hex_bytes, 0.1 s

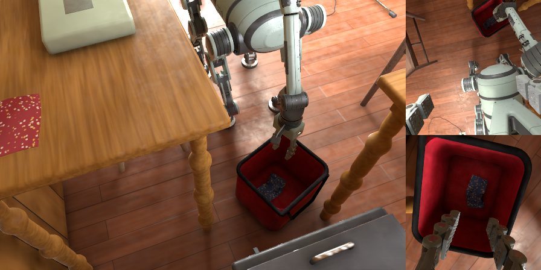R 233 940 588, 2 100 -3, -64 4 77, 44. L 371 239 827, 0 100 0, -94 0 -33, 116. Camera 1276, -4 82 57, 100 4 0

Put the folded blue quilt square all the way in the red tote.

done
